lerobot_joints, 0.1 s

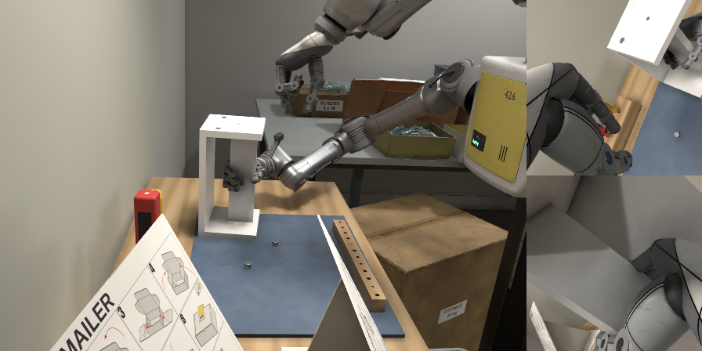R joints 34 46 -52 91 20 13 123, 700 -105 157, 3 100 -1, 100 -3 3, 20, tips 15 25 131, 24 67 131, 6 55 131, -11 66 131. L joints 142 48 -125 117 99 -41 49, 611 69 381, 2 28 -96, -84 53 14, 12, tips 15 -31 134, 16 -71 135, 7 -47 80, -11 -43 71. Torso joints 683. Base. Camera 805 1023 590, -13 -93 -35, -99 12 6
{"right_j1.pos": 33.8, "right_j2.pos": 46.0, "right_j3.pos": -52.2, "right_j4.pos": 91.3, "right_j5.pos": 20.3, "right_j6.pos": 12.8, "right_j7.pos": 123.0, "right_grip.pos": 19, "right_thumb_x.pos": 14.6, "right_thumb_y.pos": 24.9, "right_thumb_z.pos": 131.2, "right_index_x.pos": 23.5, "right_index_y.pos": 66.9, "right_index_z.pos": 130.9, "right_middle_x.pos": 6.4, "right_middle_y.pos": 55.0, "right_middle_z.pos": 130.7, "right_ring_x.pos": -11.0, "right_ring_y.pos": 65.9, "right_ring_z.pos": 131.4, "left_j1.pos": 142.4, "left_j2.pos": 48.3, "left_j3.pos": -125.2, "left_j4.pos": 116.5, "left_j5.pos": 99.2, "left_j6.pos": -41.1, "left_j7.pos": 49.0, "left_grip.pos": 11, "left_thumb_x.pos": 15.3, "left_thumb_y.pos": -30.9, "left_thumb_z.pos": 134.3, "left_index_x.pos": 16.3, "left_index_y.pos": -70.8, "left_index_z.pos": 135.3, "left_middle_x.pos": 7.1, "left_middle_y.pos": -47.0, "left_middle_z.pos": 80.0, "left_ring_x.pos": -11.0, "left_ring_y.pos": -43.3, "left_ring_z.pos": 71.3, "t1.pos": 683.1, "forward.pos": 0.0, "left.pos": 0.0, "turn_left.pos": 0.0}

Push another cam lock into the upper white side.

{"right_j1.pos": 33.5, "right_j2.pos": 45.7, "right_j3.pos": -52.1, "right_j4.pos": 90.9, "right_j5.pos": 20.1, "right_j6.pos": 13.3, "right_j7.pos": 122.4, "right_grip.pos": 5, "right_thumb_x.pos": 9.6, "right_thumb_y.pos": 66.8, "right_thumb_z.pos": 115.2, "right_index_x.pos": 21.9, "right_index_y.pos": 51.7, "right_index_z.pos": 126.1, "right_middle_x.pos": 5.9, "right_middle_y.pos": 48.0, "right_middle_z.pos": 127.8, "right_ring_x.pos": -11.0, "right_ring_y.pos": 62.0, "right_ring_z.pos": 130.3, "left_j1.pos": 135.2, "left_j2.pos": 48.1, "left_j3.pos": -125.5, "left_j4.pos": 118.7, "left_j5.pos": 83.9, "left_j6.pos": -39.2, "left_j7.pos": 60.4, "left_grip.pos": 12, "left_thumb_x.pos": 15.4, "left_thumb_y.pos": -30.5, "left_thumb_z.pos": 134.4, "left_index_x.pos": 16.0, "left_index_y.pos": -70.6, "left_index_z.pos": 135.6, "left_middle_x.pos": 7.1, "left_middle_y.pos": -47.1, "left_middle_z.pos": 80.1, "left_ring_x.pos": -11.0, "left_ring_y.pos": -43.3, "left_ring_z.pos": 71.4, "t1.pos": 682.6, "forward.pos": -0.1, "left.pos": 0.0, "turn_left.pos": 0.0}
